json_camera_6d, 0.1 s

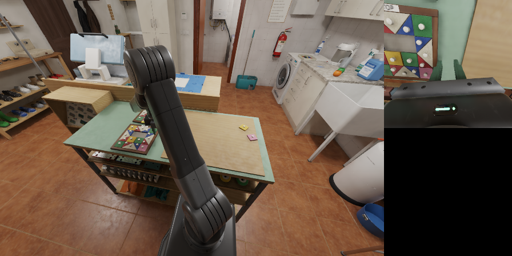R -213 28 841, -1 74 67, 100 1 0, 28. Base. Head 11 42. Camera 666, 0 -74 -67
{"arm": {"position": [-0.213, 0.028, 0.841], "rotation": [0.009, -0.670, 0.742, 1.000, 0.012, -0.002], "gripper": 0.028}, "base": [0.000, 0.000, 0.000], "head": [0.198, 0.732]}

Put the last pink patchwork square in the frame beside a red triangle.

{"arm": {"position": [-0.160, 0.026, 0.843], "rotation": [0.010, -0.672, 0.741, 1.000, 0.008, -0.006], "gripper": 0.028}, "base": [0.000, 0.000, 0.000], "head": [0.197, 0.732]}
